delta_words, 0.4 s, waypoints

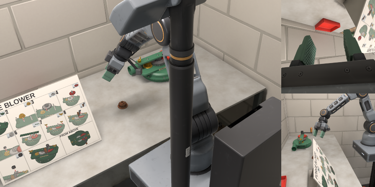R -190 772 1131, -57 82 6, -11 0 -99, 56. Base. Camera 1015, -4 62 78, 100 7 0

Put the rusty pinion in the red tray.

R left 1 near 2 tipaway 0 B512500492
